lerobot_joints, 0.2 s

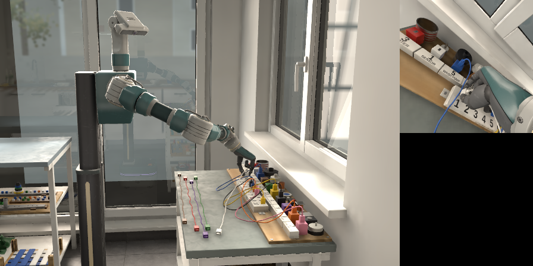R joints 66 25 -91 86 31 -65 76, 612 -5 867, 1 0 -100, 100 1 1, 4, tips 14 35 124, 15 61 125, 7 45 62, -10 43 56, -22 42 51. Torso joints 766. Base. Camera 187 -1806 1434, 11 97 -20, 99 -11 1
{"j1.pos": 65.9, "j2.pos": 24.9, "j3.pos": -90.8, "j4.pos": 86.2, "j5.pos": 31.2, "j6.pos": -64.5, "j7.pos": 75.9, "grip.pos": 4, "thumb_x.pos": 14.1, "thumb_y.pos": 34.7, "thumb_z.pos": 123.5, "index_x.pos": 15.4, "index_y.pos": 61.0, "index_z.pos": 125.3, "middle_x.pos": 6.5, "middle_y.pos": 45.5, "middle_z.pos": 62.4, "ring_x.pos": -9.9, "ring_y.pos": 42.7, "ring_z.pos": 56.2, "little_x.pos": -22.0, "little_y.pos": 41.6, "little_z.pos": 50.9, "t1.pos": 766.1, "forward.pos": 0.0, "left.pos": 0.0, "turn_left.pos": 0.0}

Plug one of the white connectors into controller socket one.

{"j1.pos": 65.8, "j2.pos": 24.9, "j3.pos": -90.8, "j4.pos": 86.3, "j5.pos": 31.1, "j6.pos": -64.4, "j7.pos": 76.0, "grip.pos": 0, "thumb_x.pos": 16.1, "thumb_y.pos": 46.7, "thumb_z.pos": 119.5, "index_x.pos": 17.4, "index_y.pos": 47.0, "index_z.pos": 120.3, "middle_x.pos": 6.5, "middle_y.pos": 45.5, "middle_z.pos": 62.5, "ring_x.pos": -10.6, "ring_y.pos": 42.8, "ring_z.pos": 56.4, "little_x.pos": -21.7, "little_y.pos": 41.7, "little_z.pos": 50.8, "t1.pos": 766.0, "forward.pos": 0.0, "left.pos": 0.0, "turn_left.pos": 0.0}
